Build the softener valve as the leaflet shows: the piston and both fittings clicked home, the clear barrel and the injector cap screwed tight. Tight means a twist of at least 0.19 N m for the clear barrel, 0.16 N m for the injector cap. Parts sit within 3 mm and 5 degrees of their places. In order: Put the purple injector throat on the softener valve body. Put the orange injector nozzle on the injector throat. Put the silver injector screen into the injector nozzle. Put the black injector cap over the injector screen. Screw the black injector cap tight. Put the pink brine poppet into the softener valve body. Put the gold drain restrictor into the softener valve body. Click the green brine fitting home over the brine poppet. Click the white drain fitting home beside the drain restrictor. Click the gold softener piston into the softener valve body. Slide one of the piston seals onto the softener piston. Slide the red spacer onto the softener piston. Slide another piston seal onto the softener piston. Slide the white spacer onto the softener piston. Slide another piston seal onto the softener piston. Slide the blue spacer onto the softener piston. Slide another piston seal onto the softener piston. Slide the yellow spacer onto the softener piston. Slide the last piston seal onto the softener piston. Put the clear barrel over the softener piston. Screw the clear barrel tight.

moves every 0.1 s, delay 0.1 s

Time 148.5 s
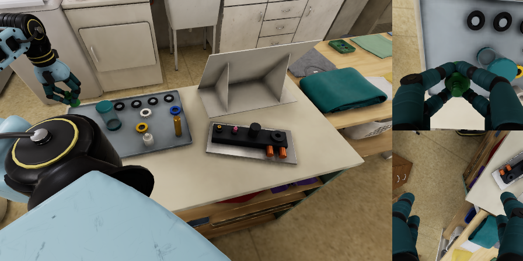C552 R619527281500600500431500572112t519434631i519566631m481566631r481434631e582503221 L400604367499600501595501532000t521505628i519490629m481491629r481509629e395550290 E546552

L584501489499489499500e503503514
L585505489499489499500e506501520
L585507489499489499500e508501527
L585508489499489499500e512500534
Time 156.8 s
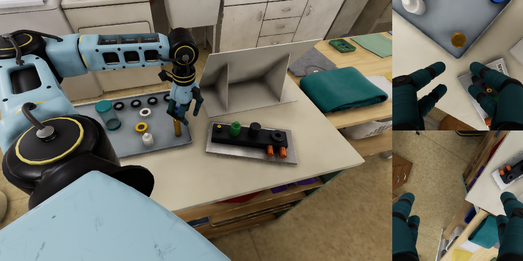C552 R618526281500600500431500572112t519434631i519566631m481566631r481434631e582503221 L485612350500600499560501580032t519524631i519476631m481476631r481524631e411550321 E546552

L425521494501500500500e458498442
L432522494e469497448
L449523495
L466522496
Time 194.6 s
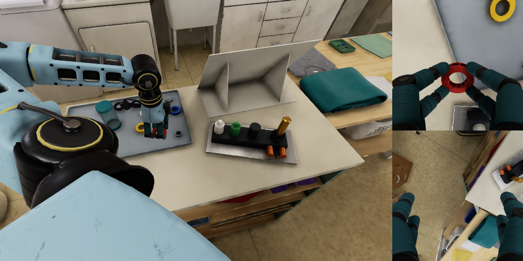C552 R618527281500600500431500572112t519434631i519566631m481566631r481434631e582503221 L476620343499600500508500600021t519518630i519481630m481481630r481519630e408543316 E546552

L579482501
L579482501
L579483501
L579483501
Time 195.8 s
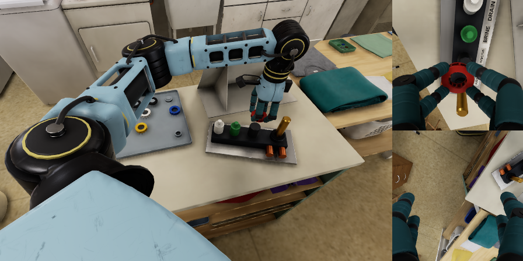C552 R618526281500600500431500572112t519434631i519566631m481566631r481434631e581503221 L553603346498600499508501600021t519519630i519481630m481481630r481520630e479559340 E546552

L558487501
L542490501
L524494501i501514495m501515494r501485494
Li501514495m501515494r501485494
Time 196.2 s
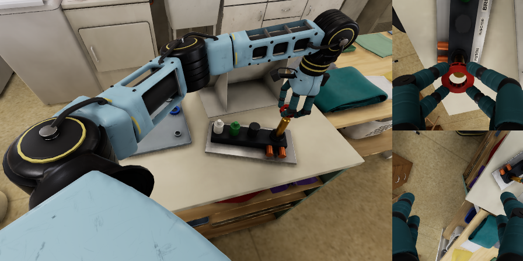C552 R618526281500600500431500572112t519434631i519566631m481566631r481434631e580502221 L570599346498600499508501600021t519519630i519481630m481481630r481520630e495555334 E546552

Li501514495m501515494r501485494
Li501514495m501515494r501485494
L499500501501500499500i501514495m501515494r501485494
Li501514495m501515494r501485494
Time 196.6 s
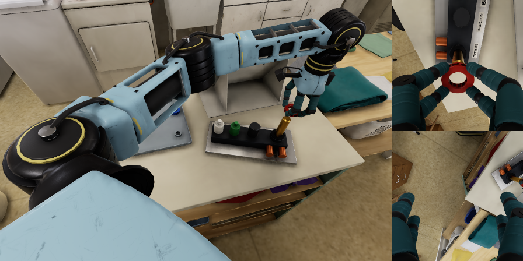C552 R618526281500600500431500572112t519434631i519566631m481566631r481434631e581503221 L571599347499600500508500600021t519519630i519481630m481481630r481520630e496555333 E546552

L499505500501500498500i501514495m501515494r501485494
L498515500501500497500i501514495m501515494r501485494
L497522500501500496500i501514495m501515494r501485494
L497522500i502514495m502515494r502485494
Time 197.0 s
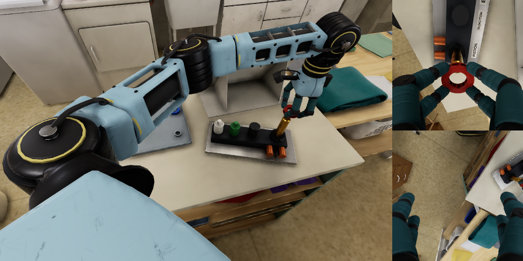C552 R618526281500600500431500572112t519434631i519566631m481566631r481434631e581503221 L571603347502600501508499600021t519519630i519481630m481481630r481520630e494557334 E546552

L498518499i502514495m502515494r502485494
L499514499i502514495m502515494r502485494
L499517499i502514495m502515494r502485494
L499523499i502514495m502515494r502485494
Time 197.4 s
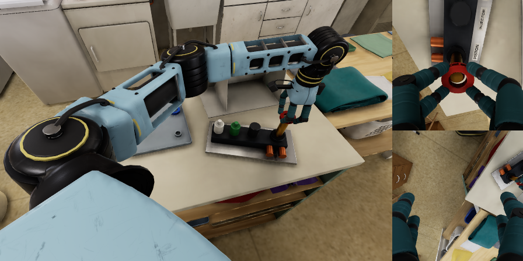C552 R618526281500600500431500572112t519434631i519566631m481566631r481434631e581503221 L571608347503600501508499600021t519519630i519482630m481481630r481520630e493559335 E546552

L499535499i502513496m502514495r502484495
L500540500i502513495m502514495r502484494
L499539500i502514495m502515495r502485494
L499534500i502514495m502515495r502485495
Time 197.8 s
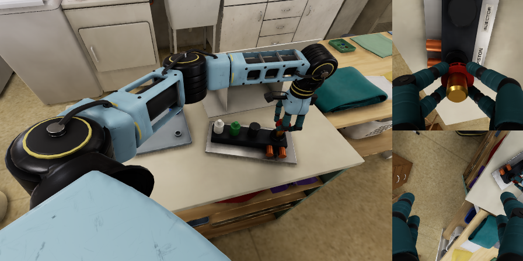C552 R618526281500600500431500572112t519434631i519566631m481566631r481434631e581503221 L570621347503600501508499600021t519518630i519481630m481481630r481519630e493564334 E546552

L499526500i502514495m502515495r502485495
Li502514495m502516495r502485495
Li502514495m502516494r502485495
Li502515495m502516494r502485495
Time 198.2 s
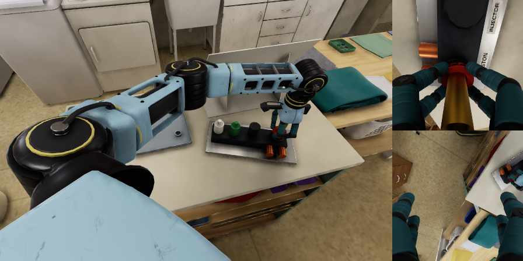C552 R618526281500600500431500572112t519434631i519566631m481566631r481434631e581503221 L571627347503600501508499600021t519518630i519481630m481480630r481519630e493567333 E546552

Li502514495m502516494r502485495
Li502514495m502516494r502485494
Lt499494498i502511496m502512496r502489496
Lt500498500i501504499m501504499r501496499
Lt500501500i500499500m500499500r500501500
Lt500503500i500497500m500497500r500503500
L499500499t500505500i500495500m500495500r500505500
Lt500511500i500491500m500491500r500510500
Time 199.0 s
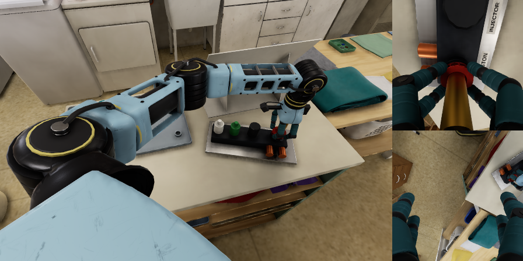C552 R618526281500600500431500572112t519434631i519566631m481566631r481434631e581503221 L570627347503600501508499600028t519521630i519477630m481477630r481522630e493567333 E546552

Li500491500m500490500r500508500
Lt500506501i500494501m500495501r500505501
L499497499i500498501
L499486499
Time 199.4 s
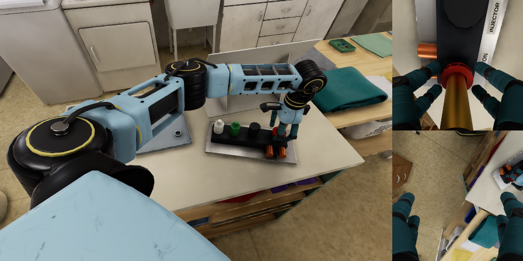C552 R618526281500600500431500572112t519434631i519566631m481566631r481434631e581503221 L570627347503600501508499600045t519530631i519470631m481469631r481529631e493567333 E546552

L499472499m500501500
L499453499
L496439498500501500500
L481438496500504500500
